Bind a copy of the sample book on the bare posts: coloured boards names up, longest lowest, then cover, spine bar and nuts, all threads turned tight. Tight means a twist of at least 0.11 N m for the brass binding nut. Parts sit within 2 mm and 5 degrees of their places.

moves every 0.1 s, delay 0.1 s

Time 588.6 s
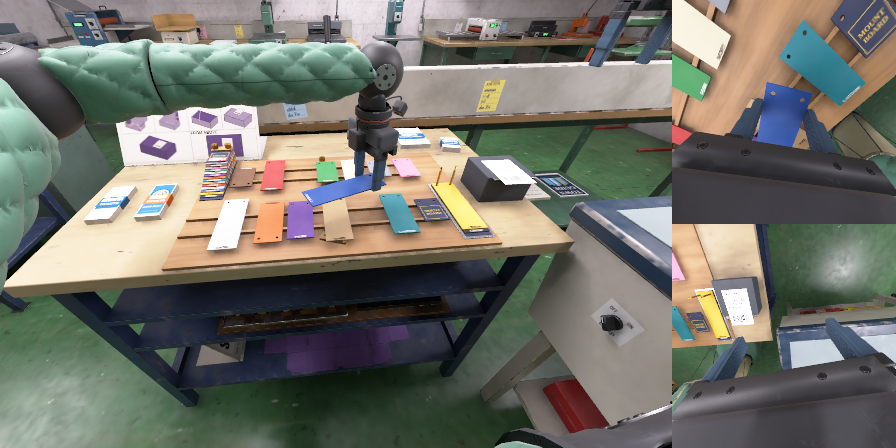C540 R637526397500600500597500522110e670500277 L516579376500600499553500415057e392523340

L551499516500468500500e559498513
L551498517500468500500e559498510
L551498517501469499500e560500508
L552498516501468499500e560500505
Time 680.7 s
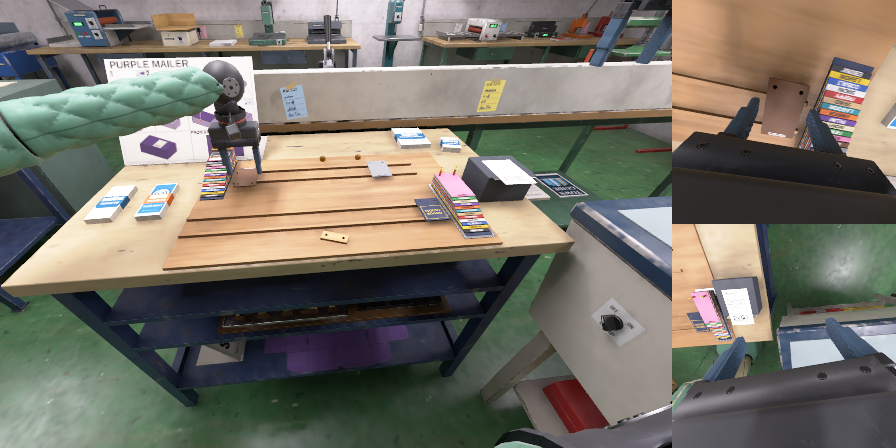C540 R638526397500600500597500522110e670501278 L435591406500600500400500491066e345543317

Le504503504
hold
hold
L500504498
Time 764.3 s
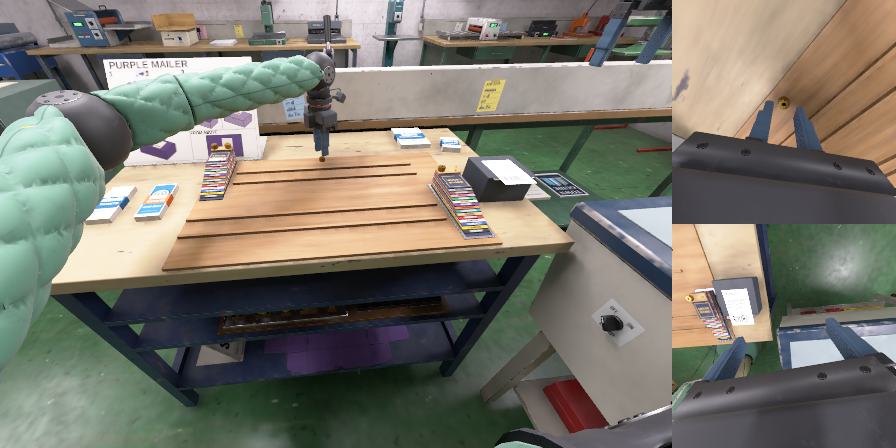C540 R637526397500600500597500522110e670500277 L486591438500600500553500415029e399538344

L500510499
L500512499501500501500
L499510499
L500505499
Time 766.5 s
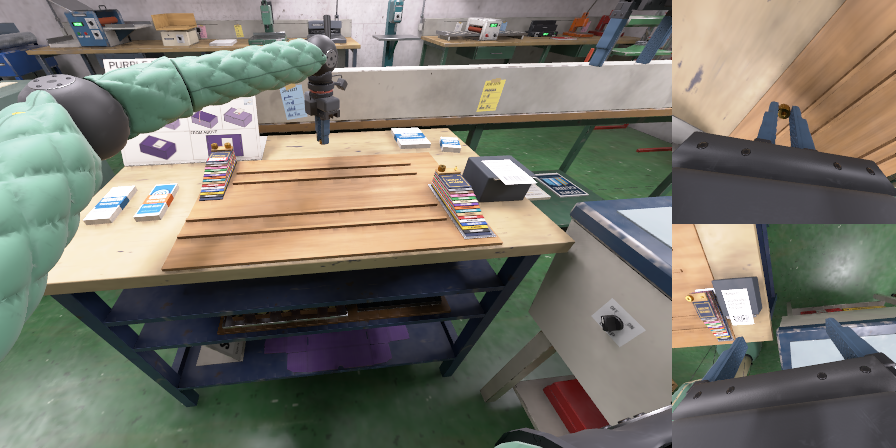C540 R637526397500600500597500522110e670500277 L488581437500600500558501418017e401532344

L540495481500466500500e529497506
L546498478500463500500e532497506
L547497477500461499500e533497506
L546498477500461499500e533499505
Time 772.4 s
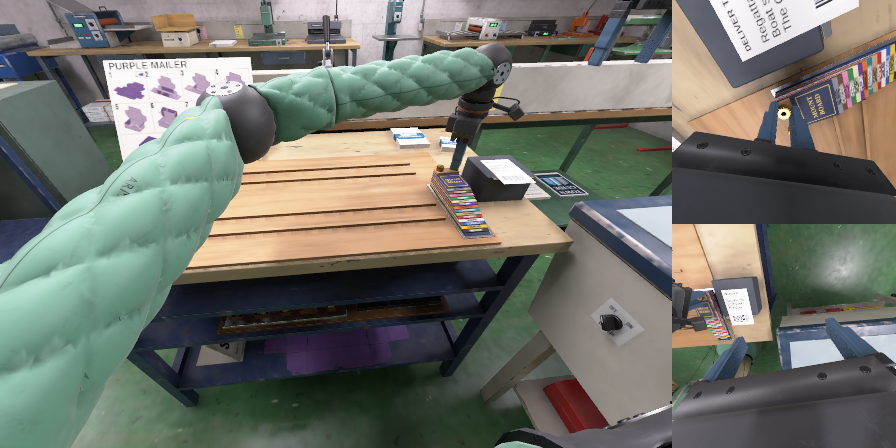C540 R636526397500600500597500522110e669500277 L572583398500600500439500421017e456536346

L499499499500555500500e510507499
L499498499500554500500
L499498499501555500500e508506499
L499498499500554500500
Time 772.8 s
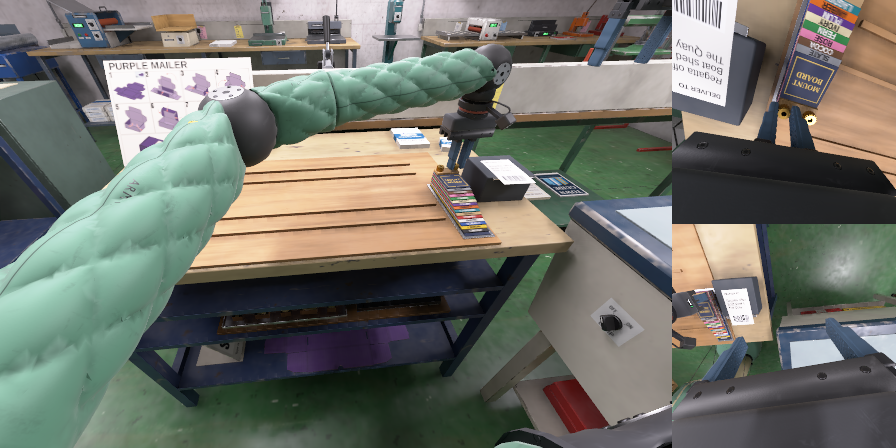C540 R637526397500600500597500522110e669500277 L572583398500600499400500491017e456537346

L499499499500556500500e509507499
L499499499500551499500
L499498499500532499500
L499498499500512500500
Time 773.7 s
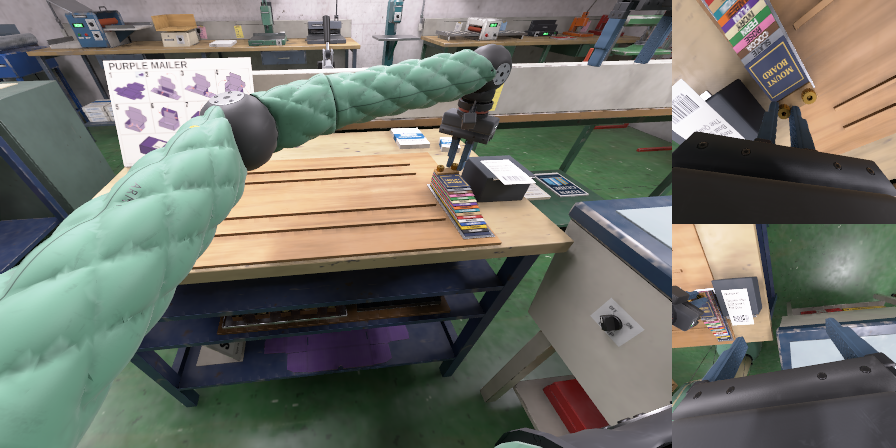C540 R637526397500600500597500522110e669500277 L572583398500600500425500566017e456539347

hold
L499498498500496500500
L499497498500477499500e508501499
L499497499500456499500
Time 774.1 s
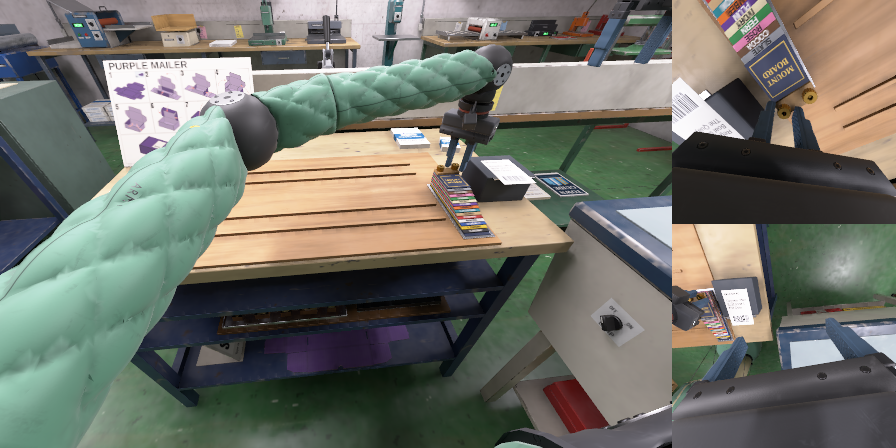C540 R637526397500600500597500522110e669500277 L572584398500600500423500564025e456539346

L499497499500447500500e509499498
L499498498500445500500
L499498498500444500500
L499499499500445500500e511501499
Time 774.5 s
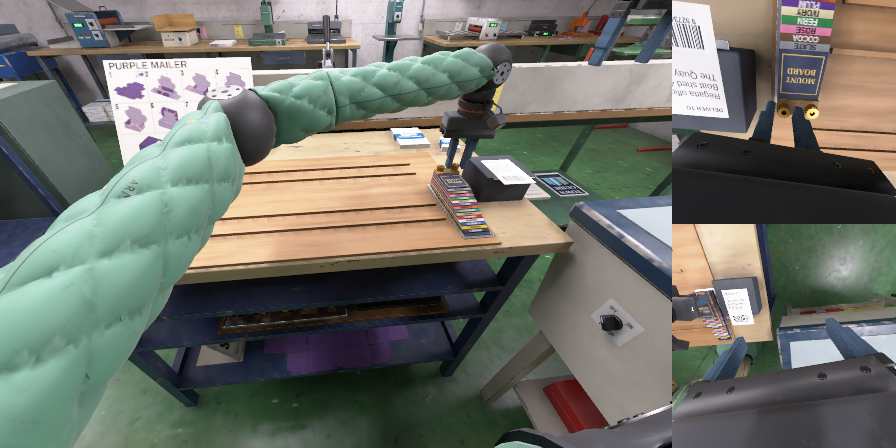C540 R637526397500600500597500522110e669500277 L572583398500600500400500507025e456537346

L499498499500444500500
L499497498500445500500e509498498
L499498499500445500500
L499498499500446500500e512500499
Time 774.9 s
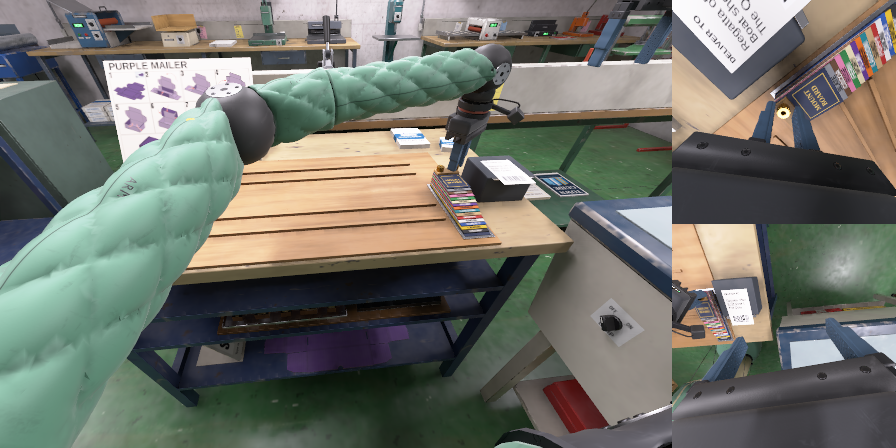C540 R637526397500600500597500522110e669500277 L572583398500600500428500431025e455536346

L499498499500444500500
L499498499500445500500e509499498
L499498498500444500500
L499498498500444500500e509498498
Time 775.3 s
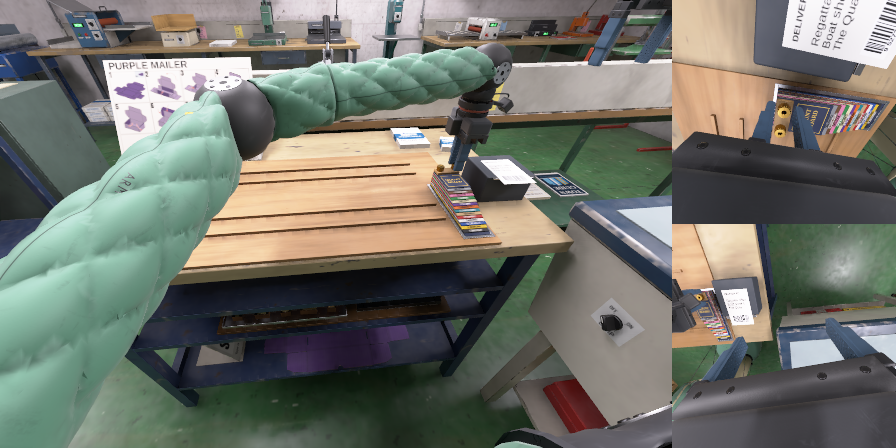C540 R637526397500600500597500522110e669500277 L572583398500600500512500401025e456533346

L499498499500444500500
L499498499500445500500
L500498499500445500500e511500498
L500498499500445500500
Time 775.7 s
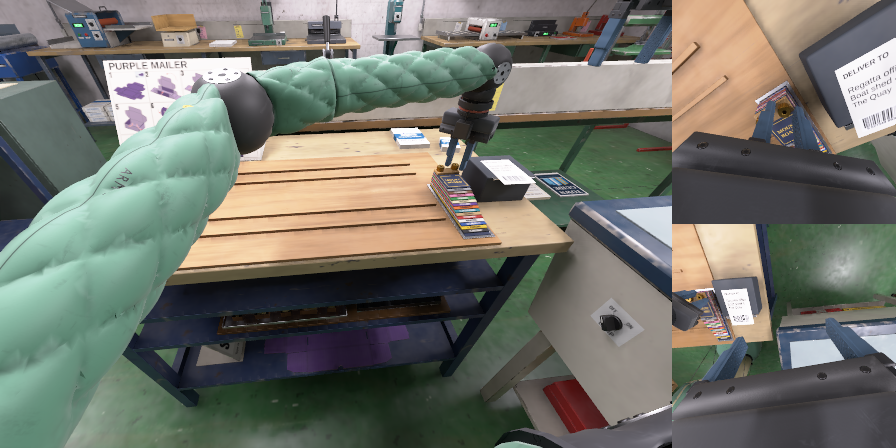C540 R637526397500600500597500522110e669500277 L572583398500600500582500443025e456532346

L499498498500445500500e510497498
L499499498500444500500
L499498499501444500500e510498498
L499498499501446500500e509496497
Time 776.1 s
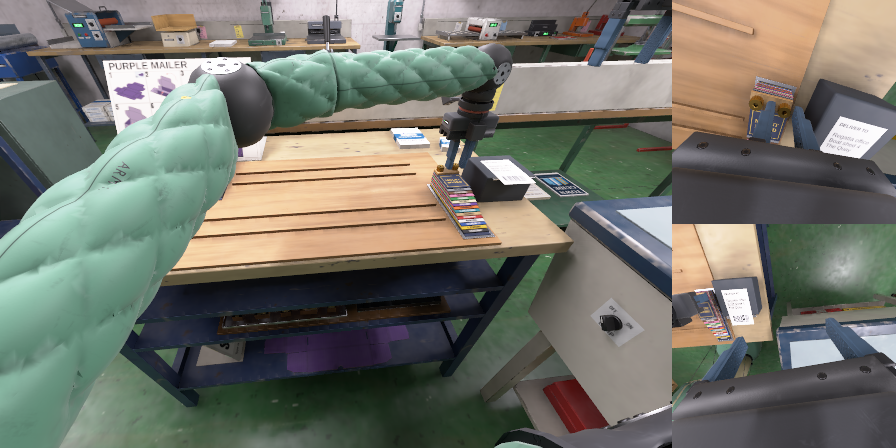C540 R637526397500600500597500522110e669500277 L572583398500600500597500523025e456528345

L499498499500446500500
L499498498500444500500e511499498
L499498498500444500500e510496497
L499498499501448500500
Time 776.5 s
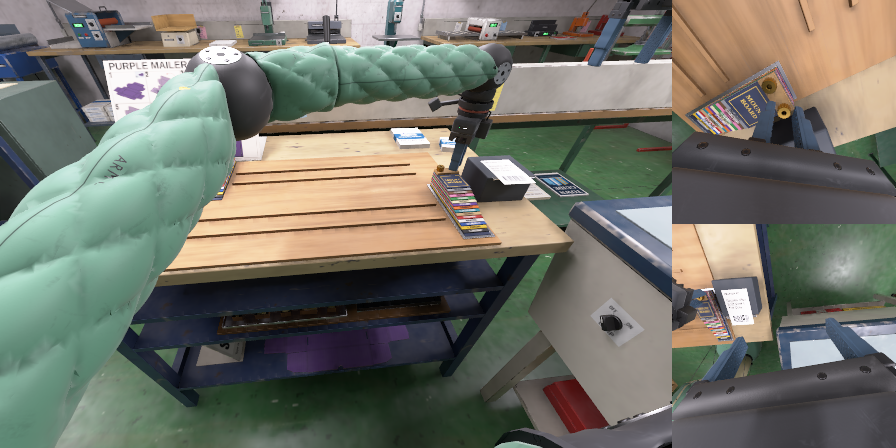C540 R637526397500600500597500522110e669500277 L572583398500600499549501587025e457525344

L499498499501469499500
L499499499500489499500
L499498499
L500498498500500500489
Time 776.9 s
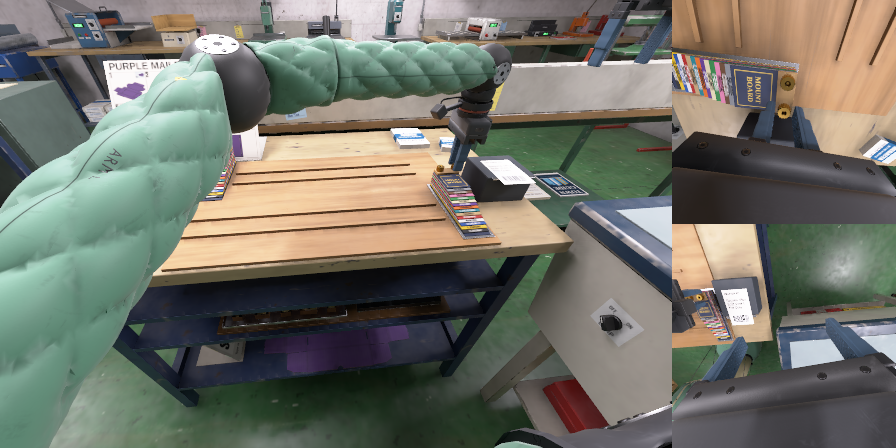C540 R637526397500600500597500522110e669500277 L572583398500600500502500600025e456522344

hold
hold
hold
hold
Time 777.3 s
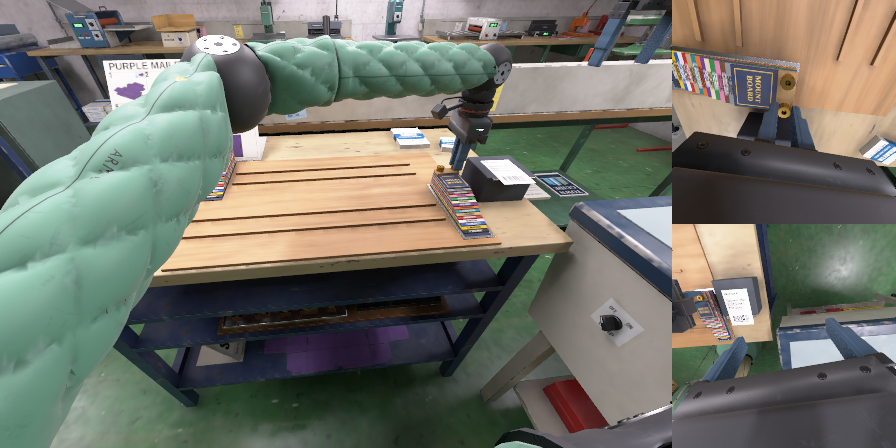C540 R637526397500600500597500522110e669500277 L572583398500600500501500600017e456522343

hold
L499499499500523500500e510508500
L499499499500547500500
L499499499500555500500
L499499499500555500500e509516502
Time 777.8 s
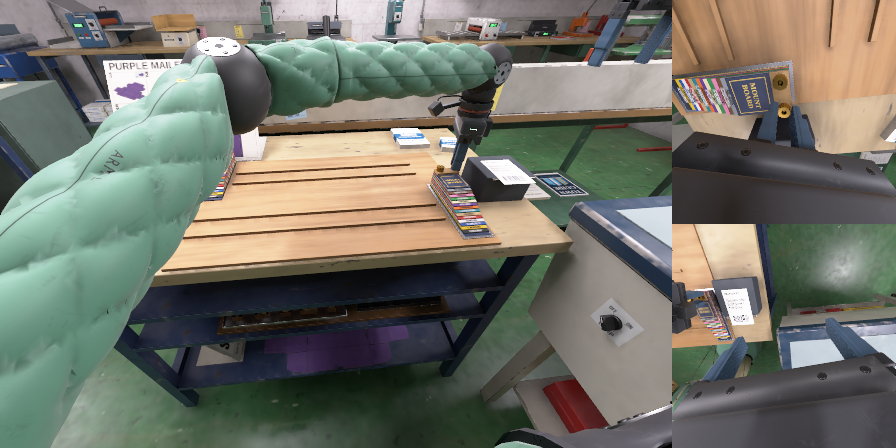C540 R637526397500600500597500522110e669500277 L572583398500600500525500597017e456524344

L499499499500554500500
L499498499500555500500e510512501
L499498499500555500500
L499498499500556500500e509514501
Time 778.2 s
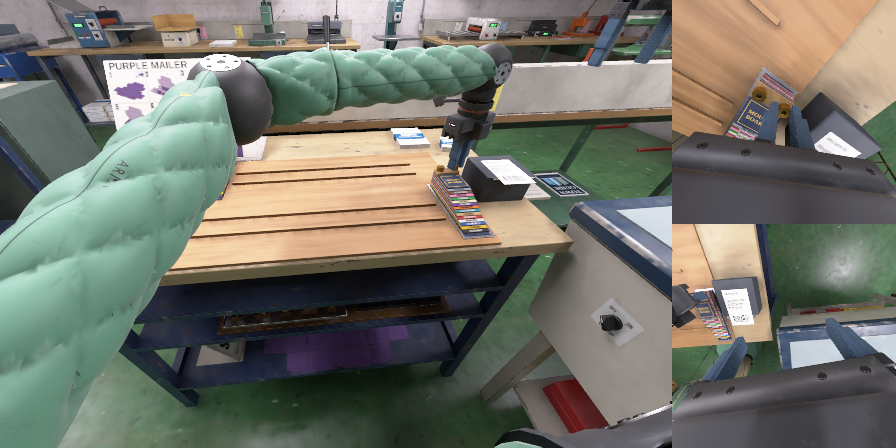C540 R637526397500600500597500522110e669500277 L572583398500600500588500547017e456527345

L499498498500555500500e510513501
L499499498500555500500e508511500
L499499498500555500500
L499499498500555500500e508511500
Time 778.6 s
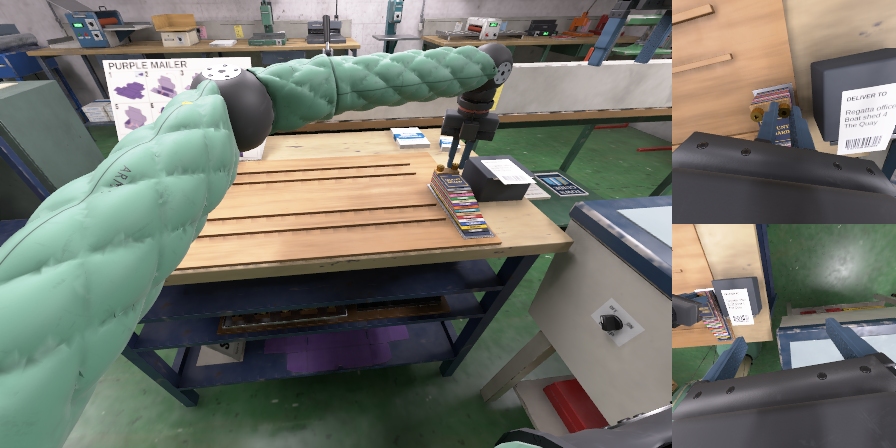C540 R637526397500600500597500522110e669500277 L572583398500600500590500456017e456530345

L499499498500556500500
L499499498500555500500e509509500
L499499498499556500500
L499499498500556500500
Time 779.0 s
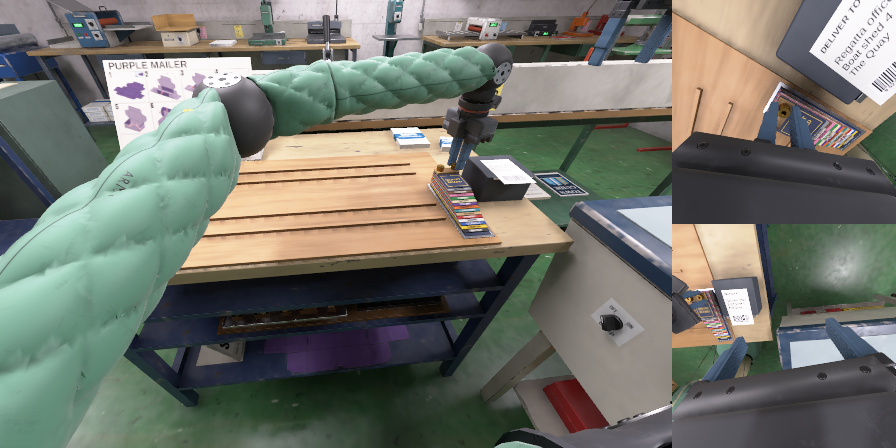C540 R637526397500600500597500522110e669500277 L572583398500600500528500404017e455533346

L499499499500555500500e511509500
L499499499500555500500
L499499498500555500500e511508500
L499499499500555500500
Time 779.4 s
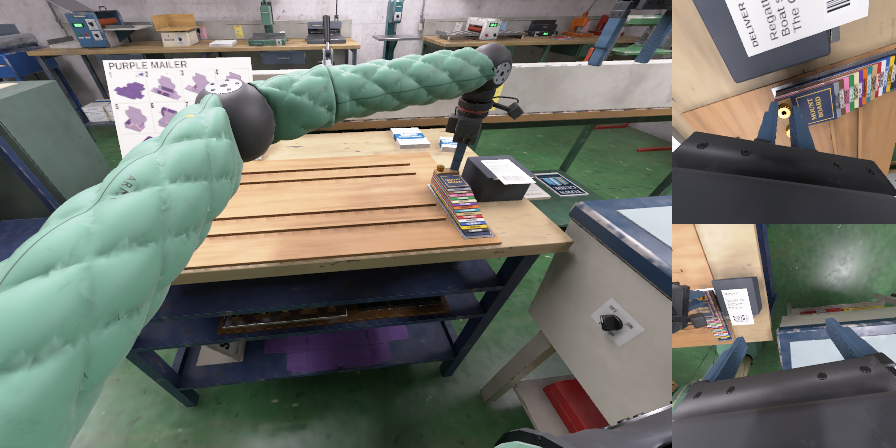C540 R637526397500600500597500522110e669500277 L572583398500600500447500415017e456535346

L499499498500555500500e511508500
L499499498500555500500
L499499498500555500500e509507499
L499499498500556500500
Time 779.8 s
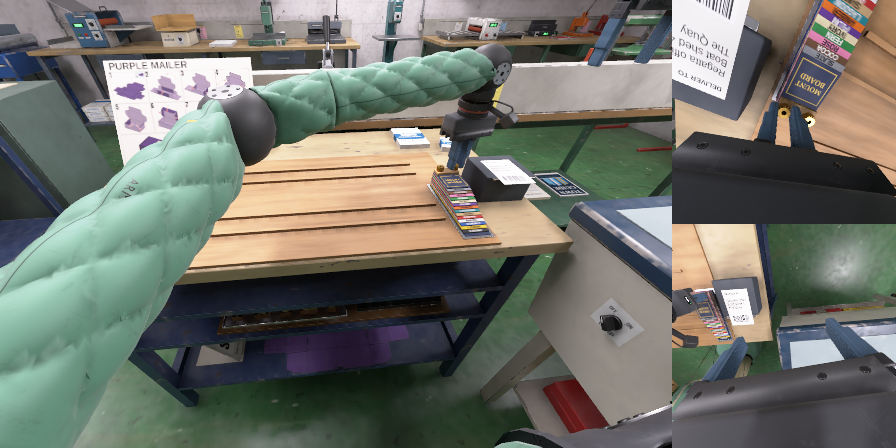C540 R637526397500600500597500522110e669500277 L572583398500600500402500481017e456537346

L499499498500555500500e508508499
L499499499500551500500
L499499499500532500500
hold
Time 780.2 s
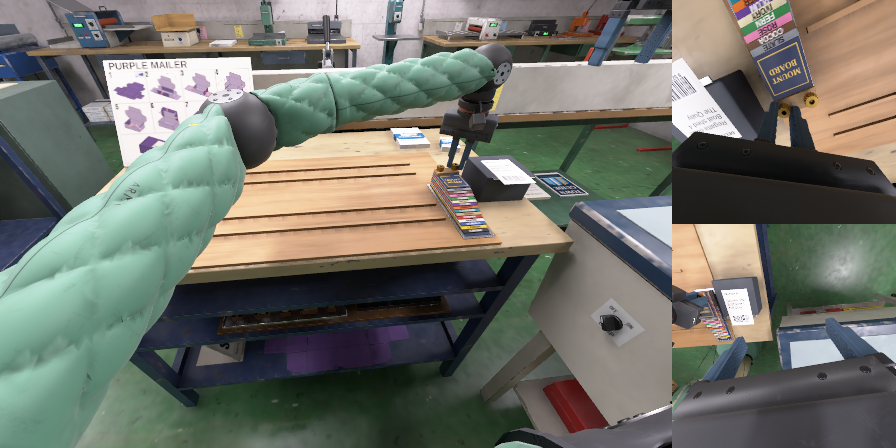C540 R637526397500600500597500522110e669500277 L572583398500600500419500558017e456539347

hold
hold
L499499498500500500510
L499499498500500500508
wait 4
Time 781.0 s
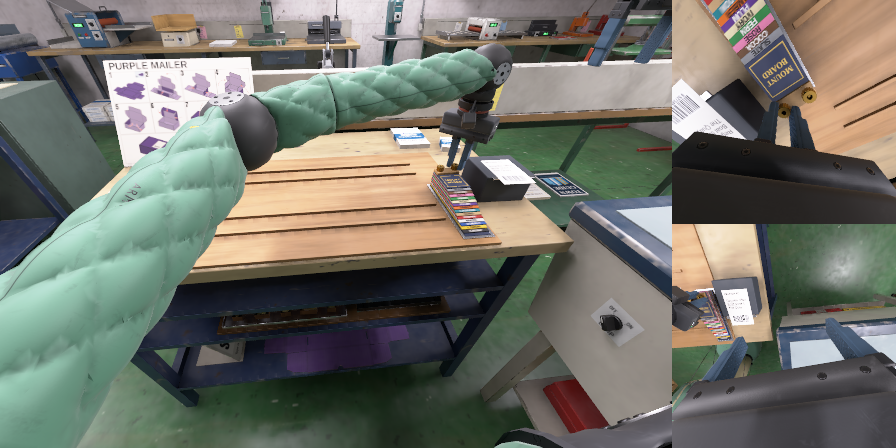C540 R637526397500600500597500522110e669500277 L572583398500600500426500567017e456539347

hold
hold
L499498499500487500500e508501498
L500497499500465500500
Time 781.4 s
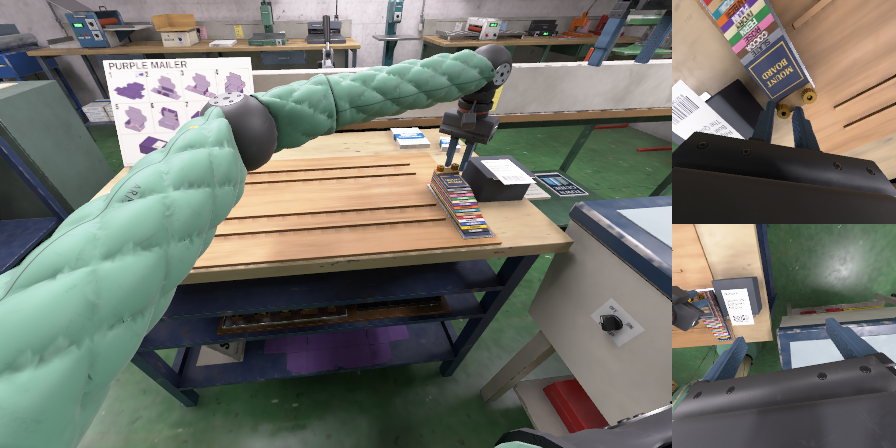C540 R637526397500600500597500522110e669500277 L572583398500600500424500565025e456539347

L500497499500451500500e510500498
L499498499500447500500
L498498499501445500500e509499499
L499498498500444500500
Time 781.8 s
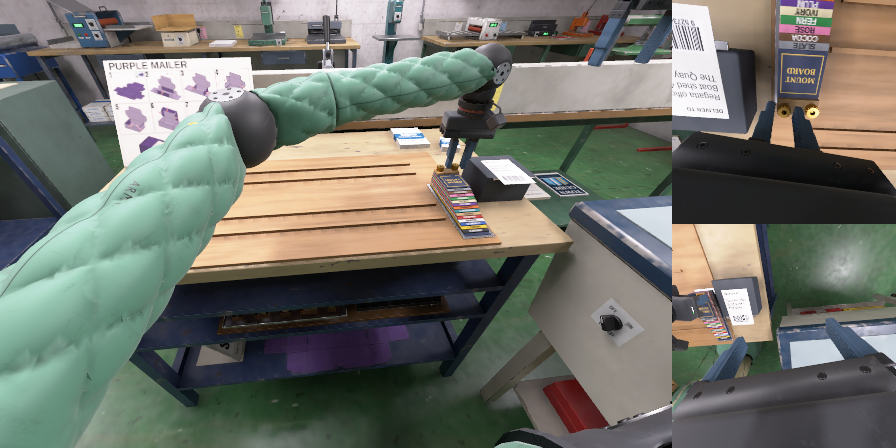C540 R637526397500600500597500522110e669500277 L572583398500600500400500498025e456538346

L499498498500445500500e508500498
L499498499500444500500
L499498499500444500500e511500499
L500498499500445500500
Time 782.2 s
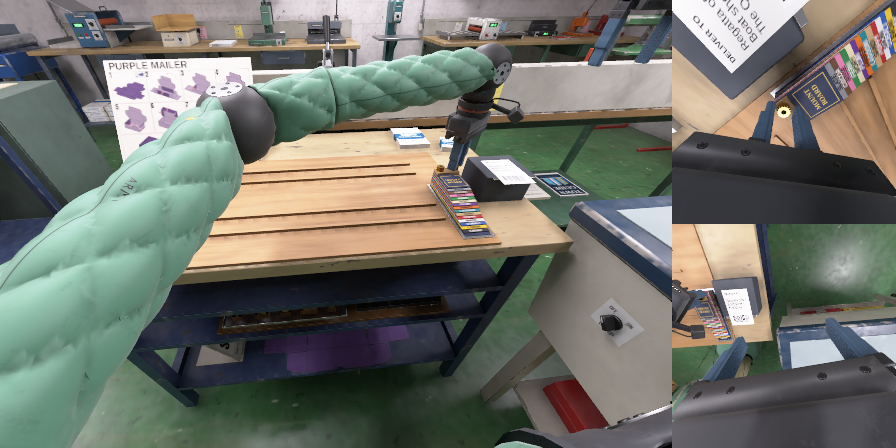C540 R637526397500600500597500522110e669500277 L572583398500600500435500424025e456536346

L499498499501445500500e511499499
L499498498500444500500
L499498498500446500500e509499498
L499499499500446500500
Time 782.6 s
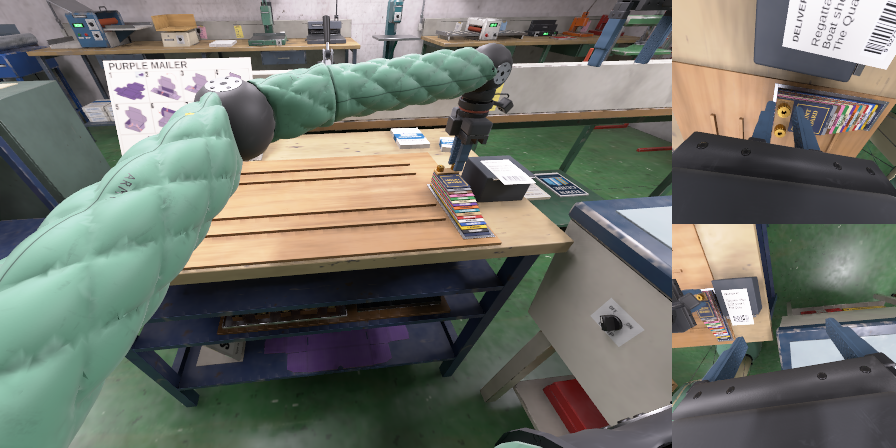C540 R637526397500600500597500522110e669500277 L572583398500600500512500401025e456534346

L499498499500444500500e510499498
L499498498500445500500
L499498498500445500500e509499498
L499498499500444500500
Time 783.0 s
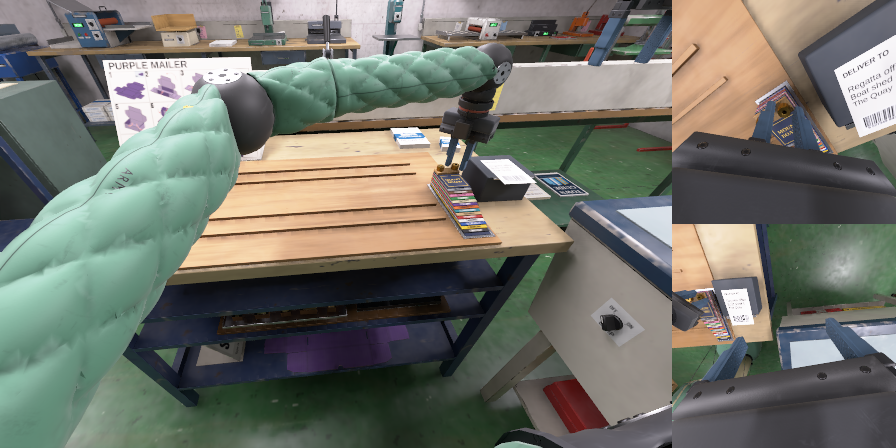C540 R637526397500600500597500522110e669500277 L572583398500600500575500433025e456532345

L499498499501445500500e510498498
L500499498500444500500
L499498499500444500500e511498498
L499498499500445500500
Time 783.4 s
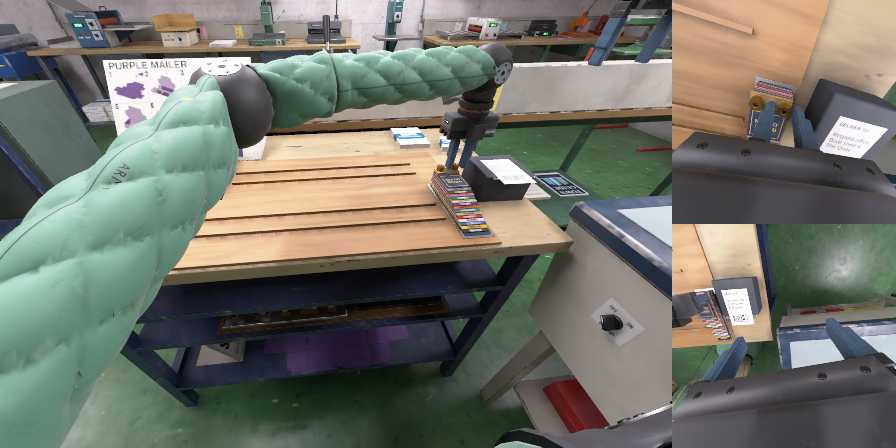C540 R637526397500600500597500522110e669500277 L572583398500600499598501522025e456529345

L499497499501445500500e509495497
L499499498501446500500
L499498498500444500500e509497497
L499498499500445499500
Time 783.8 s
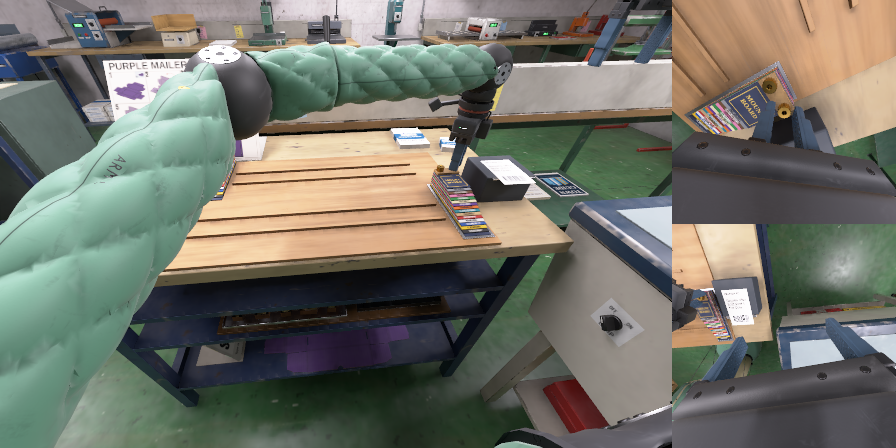C540 R637526397500600500597500522110e669500277 L572583398500600500549500587025e456525344

L499498499501458500500
L499498498500480500500
L500498499
hold
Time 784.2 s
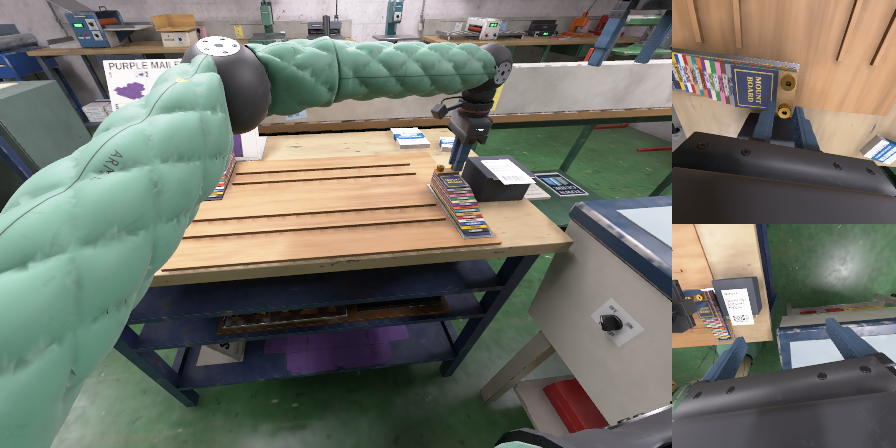C540 R637526397500600500597500522110e669500277 L572583398500600500502500600025e457523344

L499499498500501500489
L499498498
hold
hold
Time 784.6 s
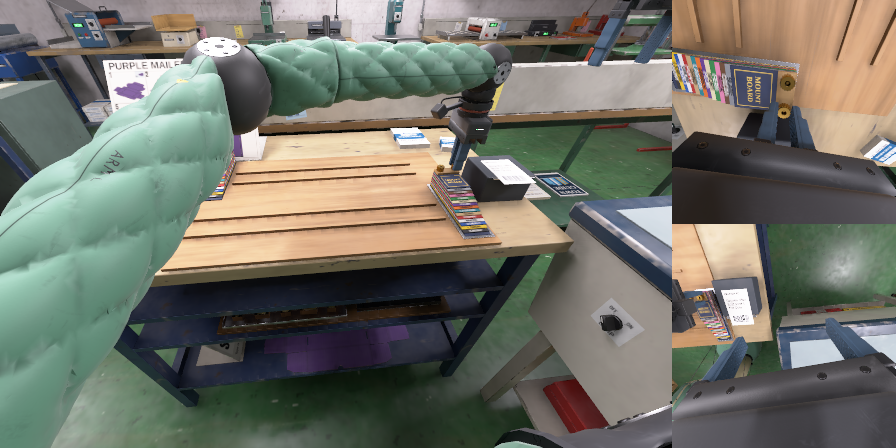C540 R637526397500600500597500522110e669500277 L572583398500600499502501600017e457523344

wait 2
L499498499500523500500e510508500
L499498499500546500500
L499498499500554500500e508514501
L499498499500555499500
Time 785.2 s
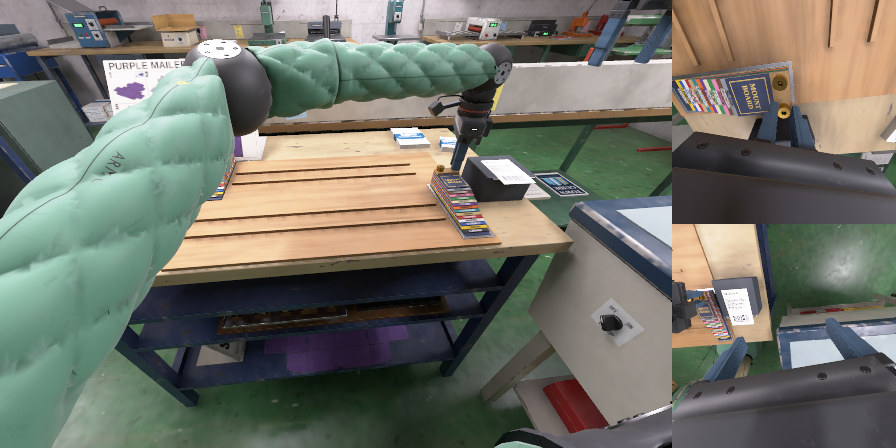C540 R637526397500600500597500522110e669500277 L572583398500600500535500594017e457524344

L499498498500555500500e508513501
L499498498500556500500
L499498498500555500500e509513501
L499499499500556500500
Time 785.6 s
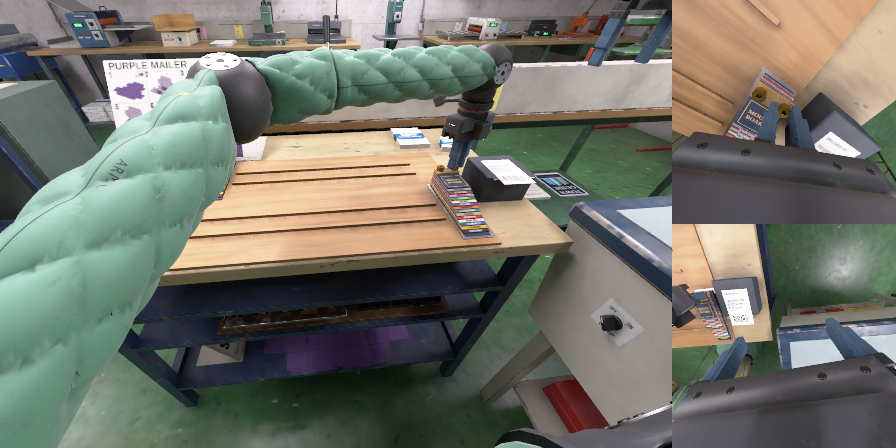C540 R637526397500600500597500522110e669500277 L572583398500600500593500537017e456528345

L499499499500554500500e509511500
L499499499500554500500
L499499499500554500500
L499499498500556500500e509510500
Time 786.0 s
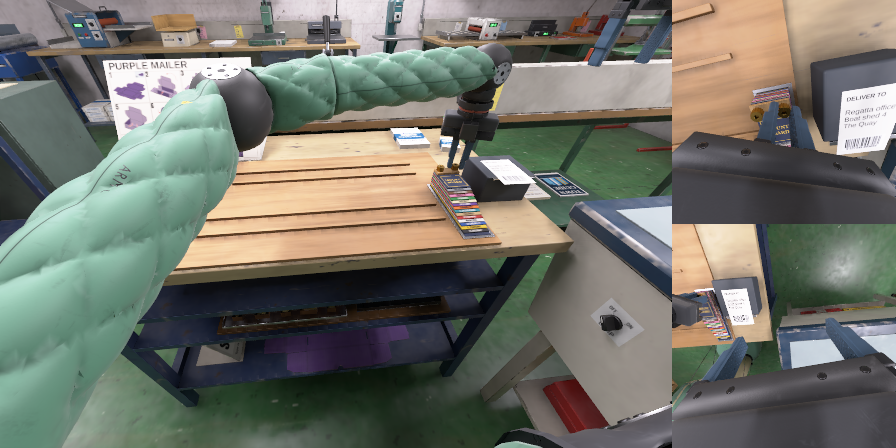C540 R637526397500600500597500522110e669500277 L572583398500600500590500457017e456531345

L499499498500556500500
L499499498500555500500
L499499499500555500500e510510500
L499499499500556500500
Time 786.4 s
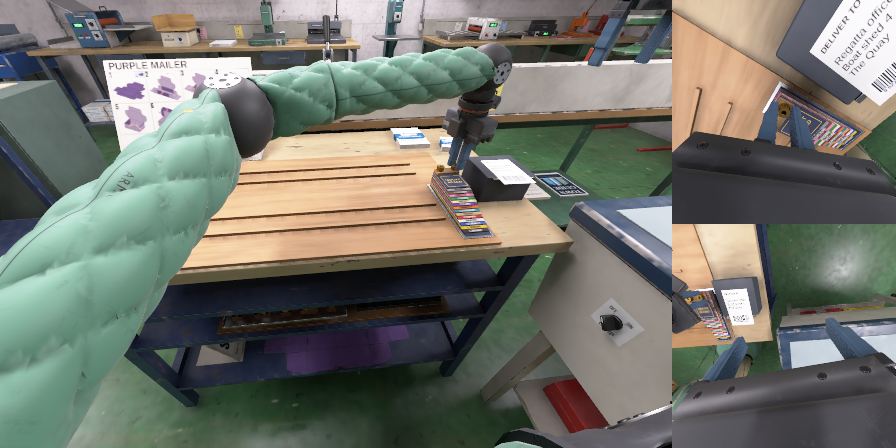C540 R637526397500600500597500522110e669500277 L572583398500600500529500404017e456534346

L499499499500555500500
L499499499500556500500e509508499
L499499499500555500500
L499499499501555500500
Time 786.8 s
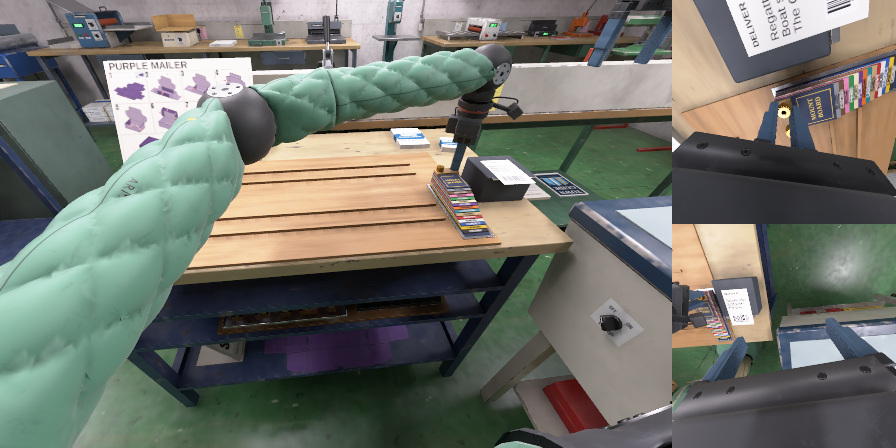C540 R637526397500600500597500522110e669500277 L572583398500600500448500415017e456536346

L499499499501556500500e508506499
L499499499500555500500
L499499499500554500500
L499499499500555500500e509506499
